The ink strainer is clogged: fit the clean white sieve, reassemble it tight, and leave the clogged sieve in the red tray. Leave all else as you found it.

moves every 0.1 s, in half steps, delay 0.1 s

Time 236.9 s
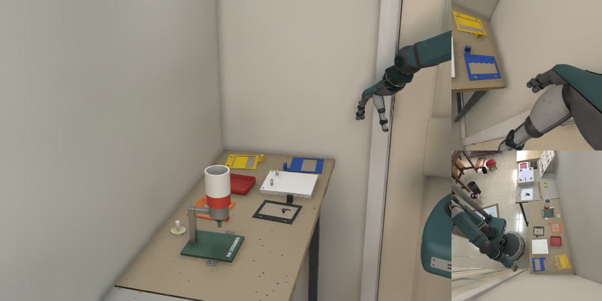C523 R604642634499600500459500591096t515488623i521606624m504606625e654562534

hold
R500498500
R500490500e500490500
R500480500e500480500
R500472500e500468500
R500464500e500462500
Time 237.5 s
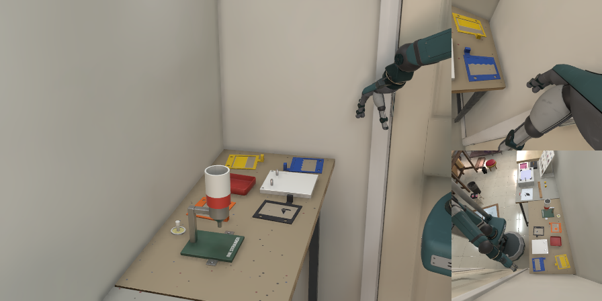C523 R604640634499600500459500591096t515488623i521606624m504606625e655560533

R500454500e500458500
R500446500e502458498
R500450500e502458498
R500456500e500458500
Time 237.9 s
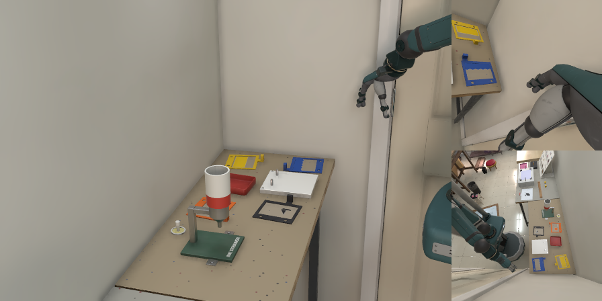C523 R604631634499600500459500591096t515488623i521606624m504606625e655552533

R500460500e500458500
R500458500e500458500
R500456500e500458500
R500458500e500458500
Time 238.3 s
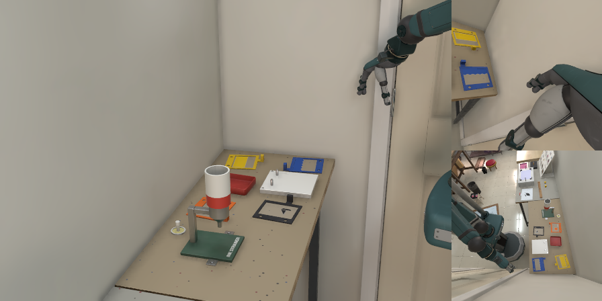C523 R604623634499600500459500591096t515488623i521606624m504606625e655543533

R500458500e500458500
R500460500e500458500
R500458502e500458500
R500460500e500458500
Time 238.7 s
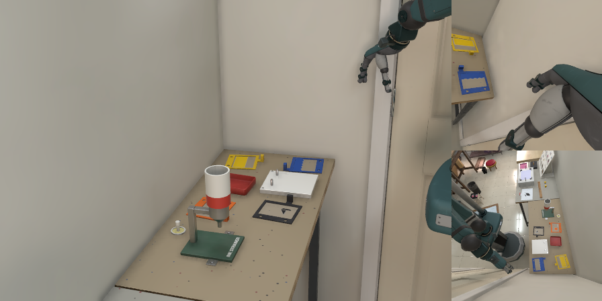C523 R604612634499600500459500591096t515488623i521606624m504606625e655534533

R500458500e500458500
R500458500e500458500
R500458500e500458500
R500458500e500458500
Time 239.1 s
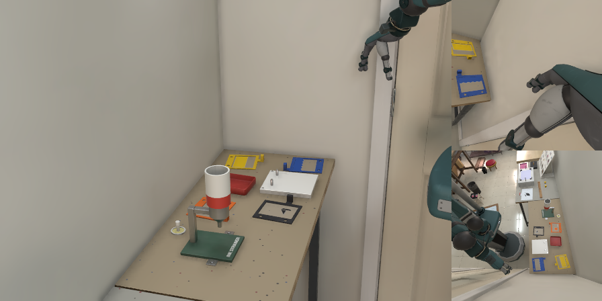C523 R604603634499600500459500591096t515488623i521606624m504606625e655525533

R500458500e500458500
R500460500e500458500
R500458500e500458500
R500460500e500458500
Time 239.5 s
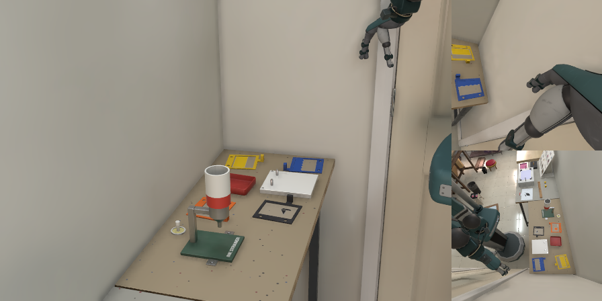C523 R604594634499600500459500591096t515488623i521606624m504606625e655516533

R500458500e500458500
R500458500e500458500
R500460500e500458500
R500466500e498458502
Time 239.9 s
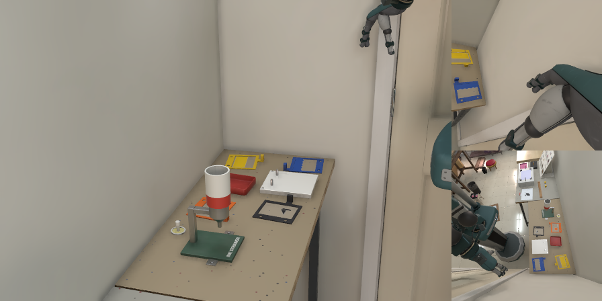C523 R604585634499600500459500591096t515488623i521606624m504606625e655507533

R500476502e499462504
R500486502e498478502
R500496500
hold
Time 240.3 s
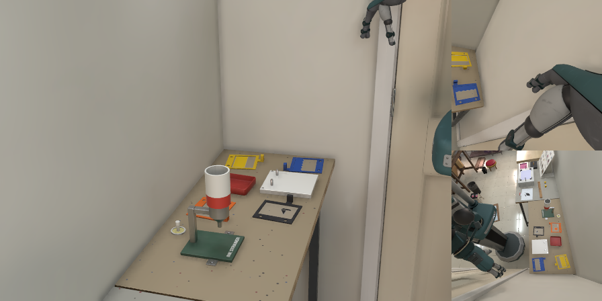C523 R604580635499600500459500591096t515488623i521606624m504606625e654500534

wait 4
Ri501500500
Rm501500500
Ri502500500m502500500
Rm502500500
hold
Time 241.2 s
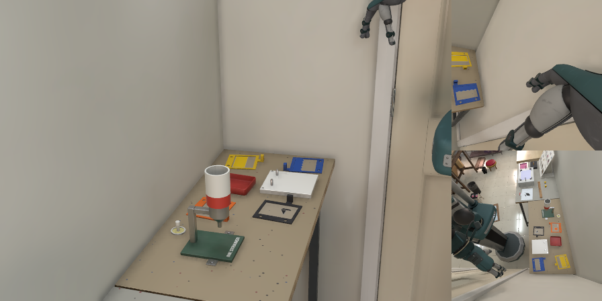C523 R604580634499600500459500591096t515488623i523605624m506606625e654500534

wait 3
R495502497496504503500
R488506490491510508500
R476510480486518513500
R462516468479524518500
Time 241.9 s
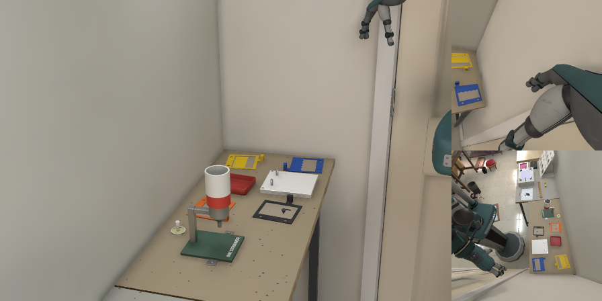C523 R603580634498600498461501592096t515488623i523606624m506606625e654500534

R443524451471528521500
R425528438467530522500
R413530428466528518500
R405532421466526516500
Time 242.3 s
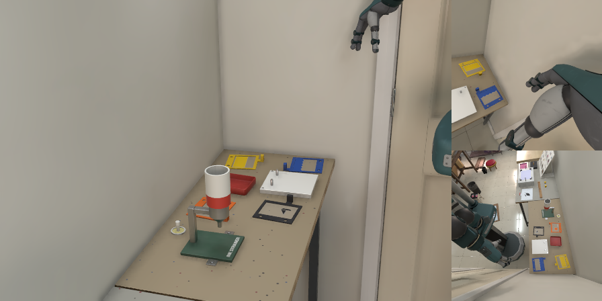C523 R591585624481596481480515597096t515488623i523606624m506606625e655499537

R403532417467522512500
R401532415471520507500
R400530413472518505500
R398530414474518502500
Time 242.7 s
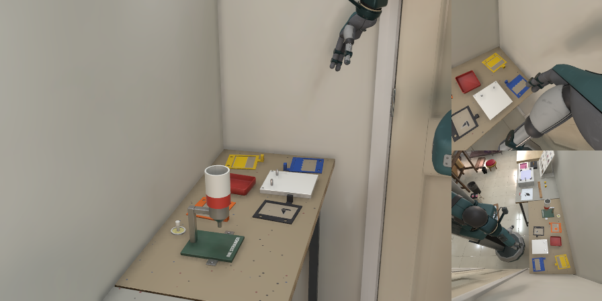C523 R572592607468588464494537593096t515488623i523606624m506606625e652498545

R400530413476518500500
R400530411478518500500
R402530411481518497500
R404530411481520495500
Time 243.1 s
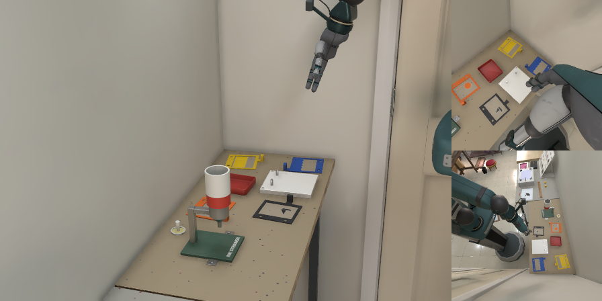C523 R551598590462580454507552585096t515488623i523606624m506606625e640499553

R404530413483522493500
R404528413485522492500
R404530415487524492500
R406530414488528490500
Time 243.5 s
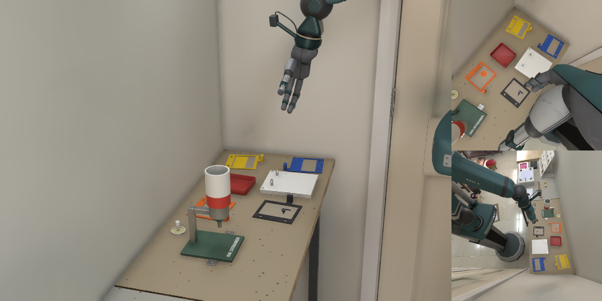C523 R531604573459576450522562575096t515488623i523606624m506606625e622502556

R408530414490530489500
R409530416492532489500
R411532420494534489500
R416530423496536489500
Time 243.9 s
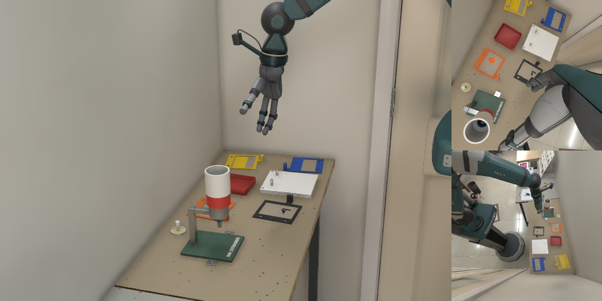C523 R511611556455576454543564563096t515488623i523606624m506606625e603511553

R430526433498532488500
R444522447499528492500
R462516466499520496500
R479508481500512498500
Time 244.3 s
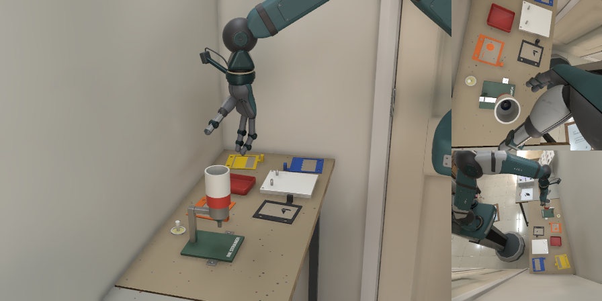C523 R495617543452579463562561549096t515488623i523606624m506606625e587523547

R490502491
hold
R500500500500500500500
hold
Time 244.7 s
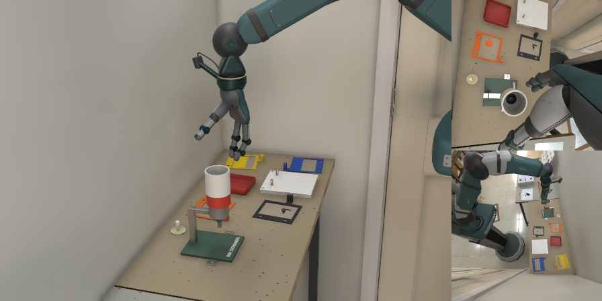C523 R492618540451580466566560545096t515488623i523606624m506606625e584527546

hold
R500512500
R498528500t500504501i500493501m500495500
R498548498i500492501
R498562498t500506501i501493501m500495500
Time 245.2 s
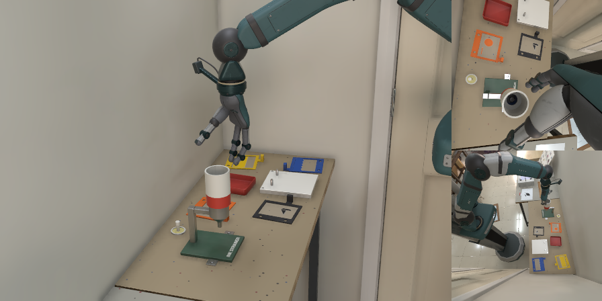C523 R492622540451580466566560546096t515490624i523601625m506604625e583528546

R500570500t500506500m500495500
R500568500t500505500i500499500m500495500
R500554500t500505501i500497500m500497500
R502538500t500501500i500501500
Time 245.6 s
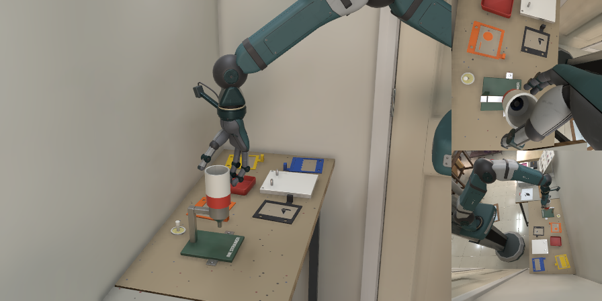C523 R491636540451580466566560546085t515497624i524596626m506597625e578533545

R502518502i500501500m500499500
hold
hold
R500500500t500506500i500495500m500494500
Rt500513500i500489500m500488500
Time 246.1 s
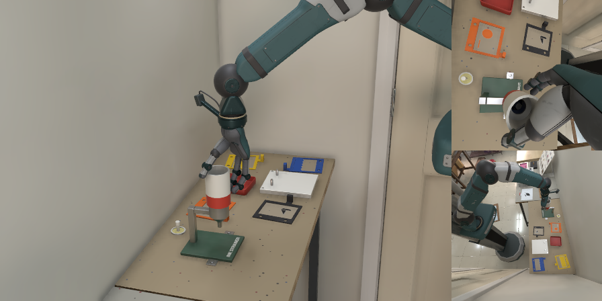C523 R492640540451580466566560546084t515498624i524597626m506596625e577535545

Rt500501500i500490500m500488500
Rt500498500i500496500
Rt500511501i499500500m500497500
Rt501523500i499497500m500495499
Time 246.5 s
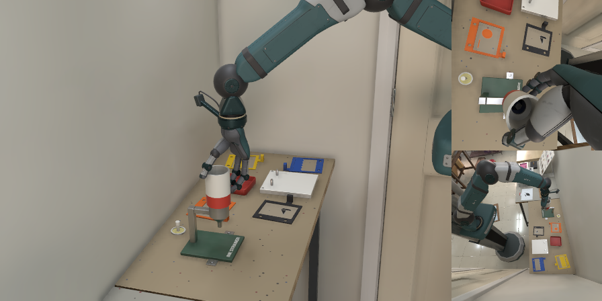C523 R492640540451580466566560546075t515498624i524589626m506588626e577536545

Rt501530499i499493501m500491499
Rt501526499i499491501m500489499
Rt501524499i499490500m500487498
R502502502
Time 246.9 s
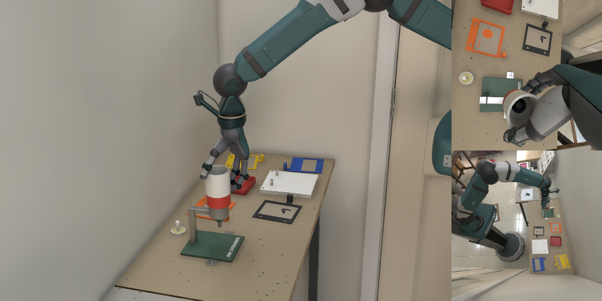C523 R491639540451580466566560546072t515503624i524590626m506590626e577536545

hold
R502502502500498502500
R500502502500486502500
R499502504500474502500
R499502504500464502500
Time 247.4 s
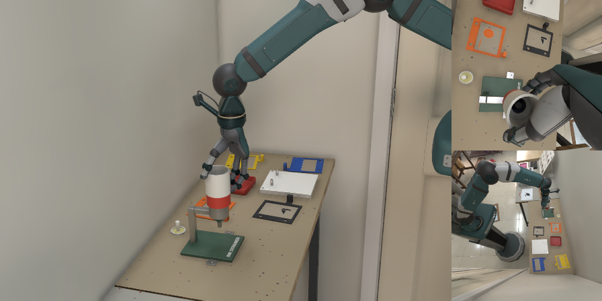C523 R491639540453580464564560548071t516503624i524589626m506590625e577536545

R497500507500456502500
R497500507500448502500
R495502505500440502500
R493502505500422502500t499524499m501489499
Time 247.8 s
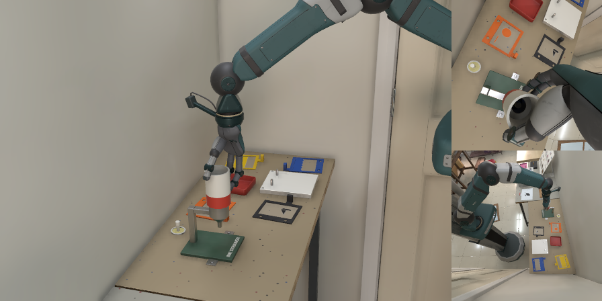C523 R491639540466580451546560565071t516503624i524589626m505589625e576537547

R489502506498404502500
R487502504498394502500
R488502500498390502500
R488502498498386502500
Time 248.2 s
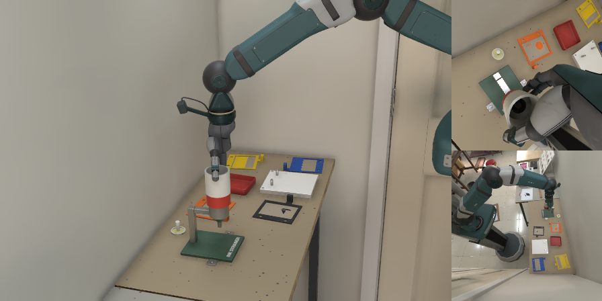C523 R491639540497580440505560580071t516503624i524589626m505589625e573541549

R487502496500386502500
R488502492500384500500
R490502491500384500500t498524499
R494502489500382500500
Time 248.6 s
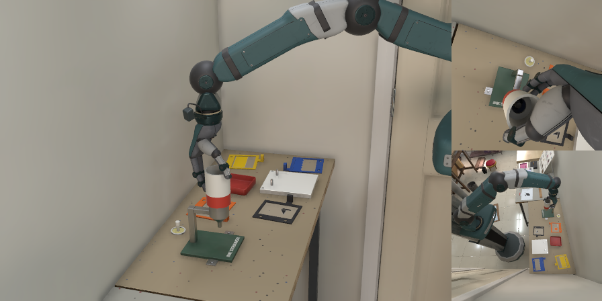C523 R490639540542580457445560558071t516503624i524589626m505589625e569549548

R496502489500380498500
R498502488500380498500
R502502488500380498500
R504502487500380498500
